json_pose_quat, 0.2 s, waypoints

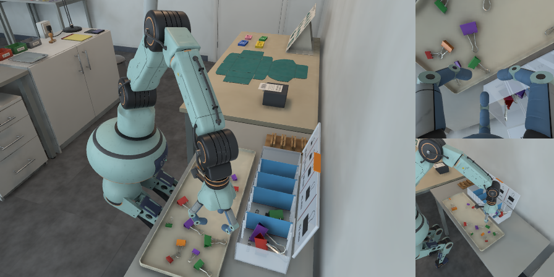R 350 -396 79, 1 0 -100, 93 38 1, 49, tips 0 -33 133, 28 16 133, -28 16 133. Base. Camera 443 -885 714, -19 79 -59, 97 23 0
{"arm": {"position": [0.350, -0.396, 0.079], "rotation": [0.003, 0.558, 0.830, 0.005], "gripper": 0.049, "thumb": [0.000, -0.033, 0.133], "index": [0.028, 0.016, 0.133], "middle": [-0.028, 0.016, 0.133]}, "base": [0.000, 0.000, 0.000]}

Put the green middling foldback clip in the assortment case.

{"arm": {"position": [0.334, -0.411, 0.061], "rotation": [0.000, 0.614, 0.789, 0.001], "thumb": [0.000, -0.032, 0.133]}}
